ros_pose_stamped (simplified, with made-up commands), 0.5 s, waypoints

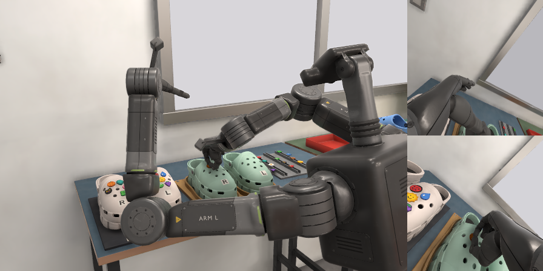R 529 120 115, 31 -14 -94, 92 -18 34, 0, tips 17 39 107, 19 52 108, 6 44 74, -10 40 66, -21 39 60. L 565 232 359, 21 -90 -38, -98 -21 -3, 96, tips 15 12 123, 21 -106 124, 4 -106 125, -13 -107 122, -28 -104 102. Base. Camera -279 761 509, 76 -58 -27, -61 -79 -3
right_pose: {position: {x: 0.5292, y: 0.1198, z: 0.1148}, orientation: {x: 0.765, y: 0.620, z: 0.080, w: 0.155}}
right_gripper: {position: 0.0000}
right_thumb: {thumb_x: 0.0173, thumb_y: 0.0389, thumb_z: 0.1069}
right_index: {index_x: 0.0191, index_y: 0.0517, index_z: 0.1081}
right_middle: {middle_x: 0.0063, middle_y: 0.0435, middle_z: 0.0739}
right_ring: {ring_x: -0.0097, ring_y: 0.0404, ring_z: 0.0656}
right_little: {little_x: -0.0214, little_y: 0.0393, little_z: 0.0597}
left_pose: {position: {x: 0.5648, y: 0.2321, z: 0.3586}, orientation: {x: 0.642, y: -0.528, z: 0.441, w: 0.339}}
left_gripper: {position: 0.0960}
left_thumb: {thumb_x: 0.0150, thumb_y: 0.0120, thumb_z: 0.1231}
left_index: {index_x: 0.0211, index_y: -0.1057, index_z: 0.1242}
left_middle: {middle_x: 0.0040, middle_y: -0.1062, middle_z: 0.1253}
left_ring: {ring_x: -0.0126, ring_y: -0.1069, ring_z: 0.1215}
left_little: {little_x: -0.0281, little_y: -0.1044, little_z: 0.1022}
base: {forward: 0.0000, left: 0.0000, turn_left: 0.000}

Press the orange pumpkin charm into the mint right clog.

right_pose: {position: {x: 0.5333, y: 0.1175, z: 0.1010}, orientation: {x: 0.787, y: 0.592, z: 0.082, w: 0.153}}
right_thumb: {thumb_x: 0.0215, thumb_y: 0.0625, thumb_z: 0.0898}
right_index: {index_x: 0.0244, index_y: 0.0306, index_z: 0.0909}
right_middle: {middle_x: 0.0063, middle_y: 0.0435, middle_z: 0.0709}
right_ring: {ring_x: -0.0097, ring_y: 0.0404, ring_z: 0.0626}
right_little: {little_x: -0.0204, little_y: 0.0393, little_z: 0.0563}
left_pose: {position: {x: 0.5642, y: 0.2322, z: 0.3589}, orientation: {x: 0.642, y: -0.528, z: 0.441, w: 0.339}}
base: {forward: 0.0001, left: 0.0002, turn_left: 0.000}
